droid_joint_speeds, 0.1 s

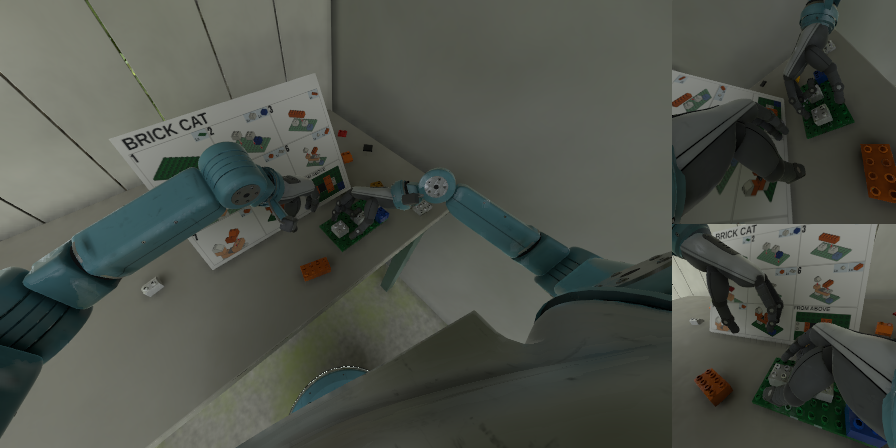R joints 14 46 -10 116 80 -53 19, 460 -183 42, -16 70 -69, 97 25 2, 33, tips 15 14 124, 15 80 126, 6 44 69. L joints 80 10 -75 97 51 -70 27, 497 -95 80, 0 1 -100, -57 82 1, 53, tips 15 -13 125, 21 -81 125, 4 -80 125. Torso joints 194. Base. Camera 184 -31 486, 53 -25 -81, -43 -90 0

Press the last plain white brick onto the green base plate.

[-0.32, 0.12, 0.19, 0.20, 0.06, 0.09, -0.02, 0.64, 0.000, 0.000, 0.000, 0.000, 0.000, 0.000, 0.000, -0.006, 0.014, 0.00, 0.00, 0.00, 0.00, 0.00, 0.00, 0.00, 0.45, 0.000, 0.000, 0.000, 0.000, 0.000, 0.000, 0.000, 0.000, 0.000, 0.000, 0.000, 0.000, 0.00]
